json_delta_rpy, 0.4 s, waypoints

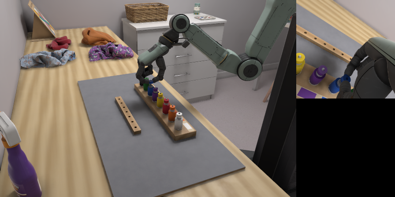R 584 -110 86, 1 5 -100, 100 -3 1, 3, tips 22 40 128, 24 72 130, 8 54 75, -14 52 67. Camera 867 746 512, -26 -83 -48, -95 30 0

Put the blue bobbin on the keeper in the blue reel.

{"arm": {"position": {"x": 0.1, "y": -0.2, "z": -8.4}, "rotation": {"roll": 0.0, "pitch": -0.2, "yaw": -0.8}, "grip": 0.00, "thumb": {"thumb_x": 0.0, "thumb_y": 1.0, "thumb_z": -1.0}, "index": {"index_x": 0.0, "index_y": -2.0, "index_z": -1.0}, "middle": {"middle_x": 0.0, "middle_y": 0.4, "middle_z": 0.9}, "ring": {"ring_x": 0.0, "ring_y": 0.0, "ring_z": -0.1}}}
